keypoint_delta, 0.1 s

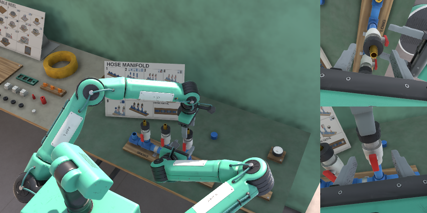R 45 1237 973, 45 34 82, 88 0 -48, 68. L 65 1170 1008, -2 100 -1, -45 -1 -89, 66. Base. Camera 1443, -3 71 70, 100 5 0

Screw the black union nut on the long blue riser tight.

R513510522500499500500499500 L500526499500500502501499502 B500500500
